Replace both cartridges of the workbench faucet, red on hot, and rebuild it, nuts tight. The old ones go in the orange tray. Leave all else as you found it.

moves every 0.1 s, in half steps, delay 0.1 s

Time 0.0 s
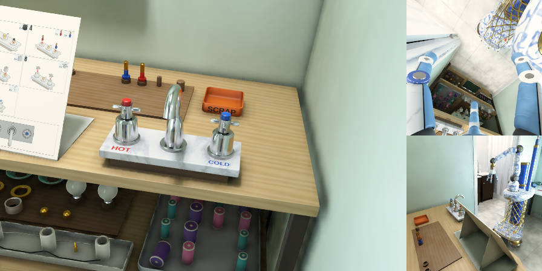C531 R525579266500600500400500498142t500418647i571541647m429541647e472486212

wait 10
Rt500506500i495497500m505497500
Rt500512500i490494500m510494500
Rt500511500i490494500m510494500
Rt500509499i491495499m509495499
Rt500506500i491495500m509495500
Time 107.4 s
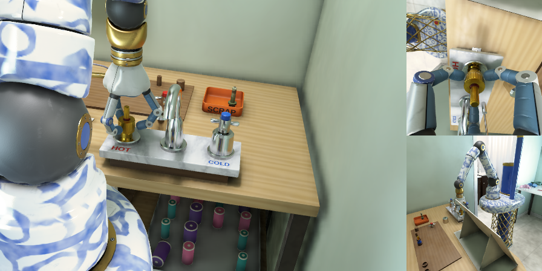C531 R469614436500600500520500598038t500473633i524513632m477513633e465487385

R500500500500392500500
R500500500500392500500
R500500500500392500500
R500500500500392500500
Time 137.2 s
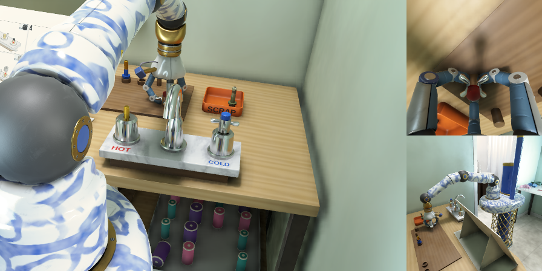C531 R487630496500600500477500597019t500481632i515509632m487508632e475538421

R498500499
hold
Rt500505497i494495496m506497496
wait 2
R500488500
R500472500
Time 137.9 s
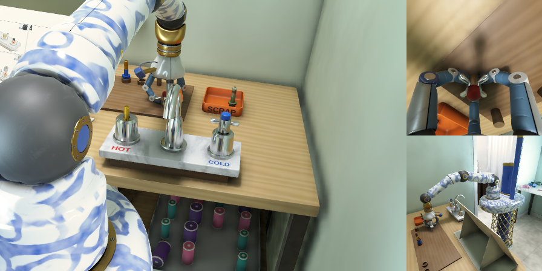C531 R487630496500600500477500597019t500481632i515509632m487508631e475537421

R501444498
R498422491
R492416472500502500500
R486422450
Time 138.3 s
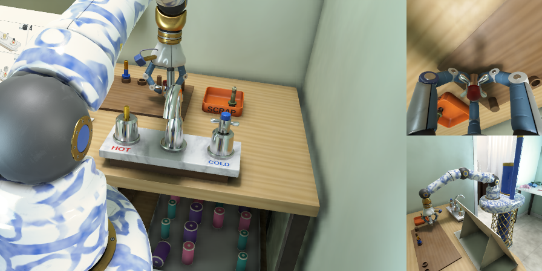C531 R486615494500600501478499598019t500481632i515509632m487508631e474525417

R479440425498504499500
R474460406498506501500
R470470397498508501500
R470472397
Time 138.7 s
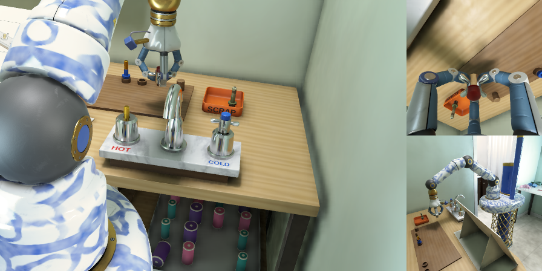C531 R481605475500600501482499598019t500481632i515509632m487508631e472504404

R471474395498506499500
R470476397498506499500
R471476402498506501500
R474478406498506501500
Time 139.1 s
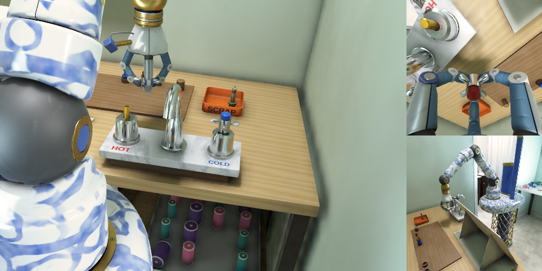C531 R475601456501600501485499599019t500481632i515509632m487508631e468489388

R477482418498506501500
R480486434
R485500452498502501500
R489512466498502499500
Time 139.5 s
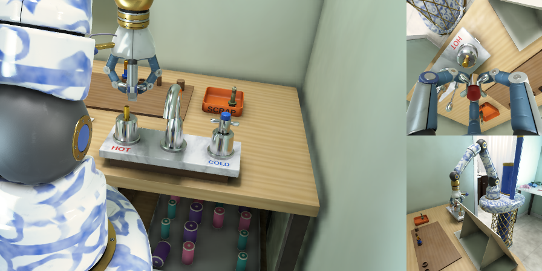C531 R470598439500600501489499599019t500481632i515509632m487508631e465482376

R495518482498502499500
R498514493
R500508500
R500502500
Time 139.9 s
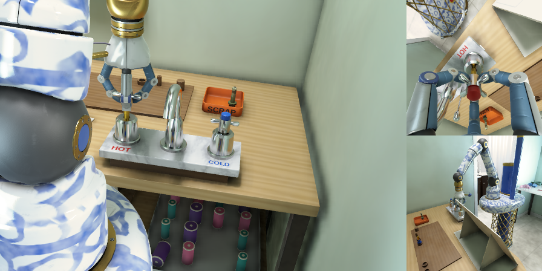C531 R470601436500600500490500599019t500481632i515509632m487508631e465482377

hold
hold
hold
R500504500
R500508500
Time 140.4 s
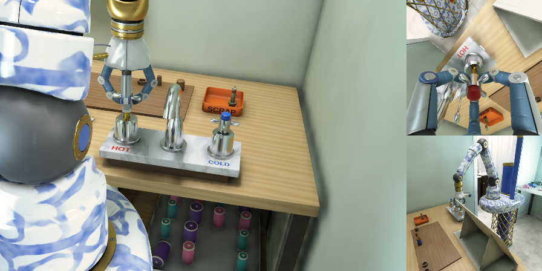C531 R470601436500600500490500599019t500481632i515509632m487508631e465482377

R500510500
R500510500
R500512500
R500512500
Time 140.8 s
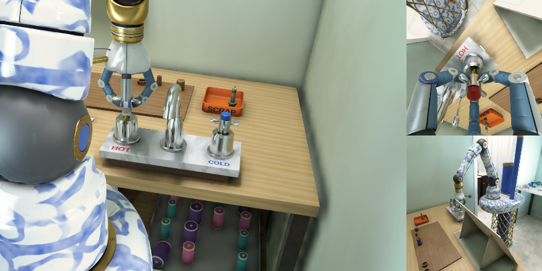C531 R470603436500600500490500599019t500481632i515509632m487508631e465483379

R500510500
R500510500i493494496m505497498
R500510500
R500510500
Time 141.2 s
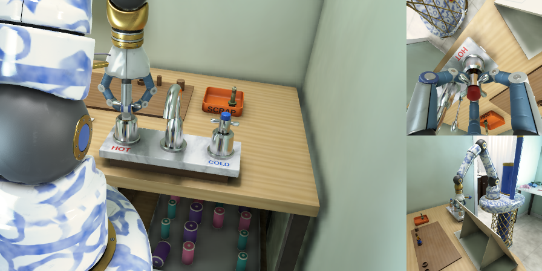C531 R470606436500600500490500599019t500481632i515509632m487508632e465484380

R502510501
R502512501
R500510500
hold
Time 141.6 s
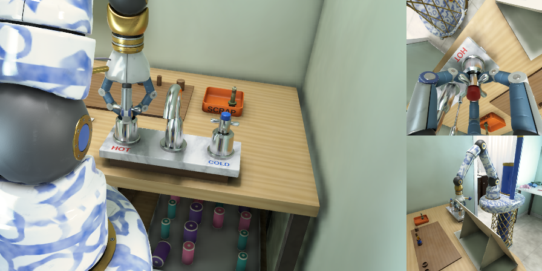C531 R470608437500600500490500599018t500481631i515508632m487507632e465485382

R500498500
hold
hold
hold
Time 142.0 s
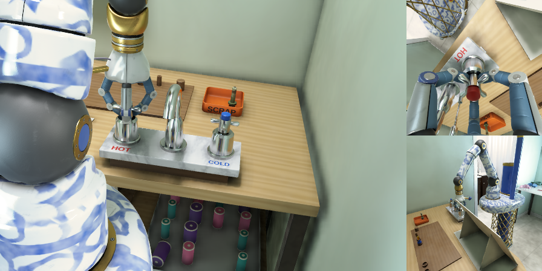C531 R470607437500600500490500599020t500480632i516509633m487508632e465485381

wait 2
R500502500t500503499i496497498m503498498
Rt500501500i499500500m501500500
Rt500499500i501500500m499500500
Rt500498500i501501500m499501500
Rt500498500i502501500m498501500
Rt500497500i502501500m498502500
Rt500492500i508505500m491505500
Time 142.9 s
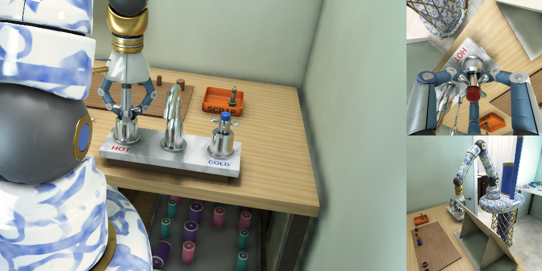C531 R470608437500600500490500599025t500477632i518510632m484509632e465485381

Rt500492500i509506500m489506500
Rt500495500i507504500m491505500
R502498501
R509498505
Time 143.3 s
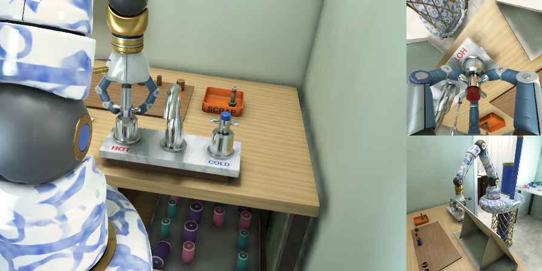C531 R470607437500600500490500599043t500470632i525515632m474515632e465485381

R515494507
R513476506
R505456504
R500430500
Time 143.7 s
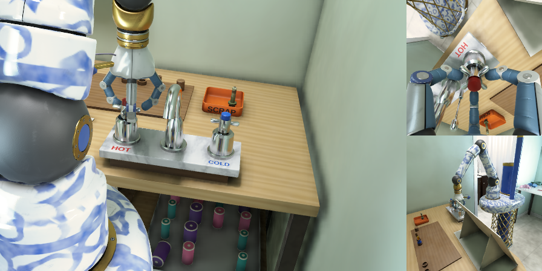C531 R472601438500600500490500599044t500470632i526515632m474515632e466483379

R500412500
R500408500
R500414500
R502426499
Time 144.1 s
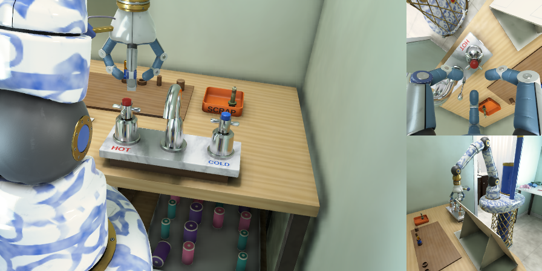C531 R472582438500600501490499599044t500470632i526515632m474515632e464479368

R504438499
R511456499500496500500
R519470499500486500500
R532482497498468499500
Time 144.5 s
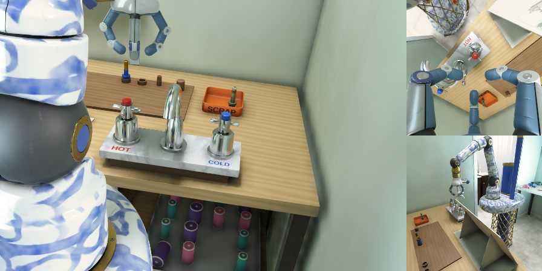C531 R474573437500600501485499599044t500470632i526515632m474515632e464477363

R543488494498450499500
R554494493500440500500
R562498494500436500500
R565500492500434500500
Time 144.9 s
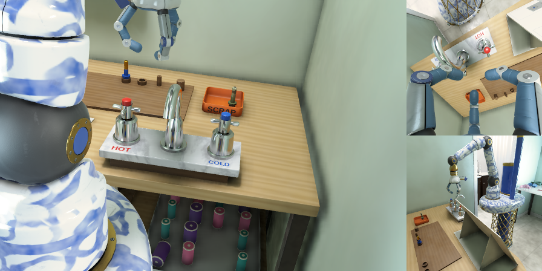C531 R487572436499600500441500581044t500470632i526515632m474515632e467477363

R565500492501434498500
R565500492501434498500
R565500492501436498500
R565500492501436498500
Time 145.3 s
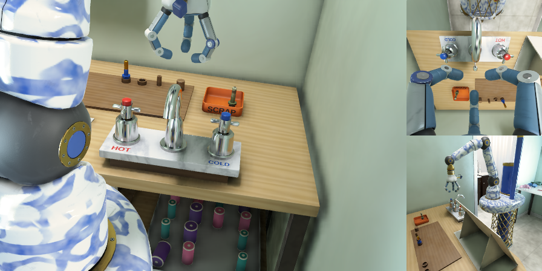C531 R501572434500600500410500544044t500470632i526515632m474515632e471478364

R563500492501434498500
R558502494500438500500
R552506495500442500500
R539510495501450498500
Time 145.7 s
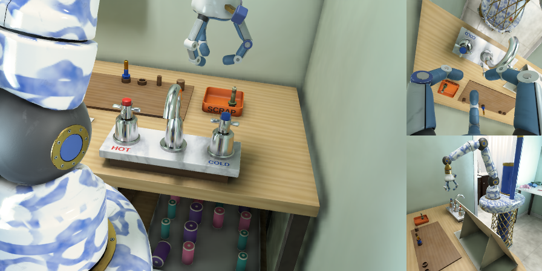C531 R513573433499600500400499501044t500470632i526515632m474515632e476480366

R526516495501462498500
R521526498501478498500
R521540498
R513556498500498500500
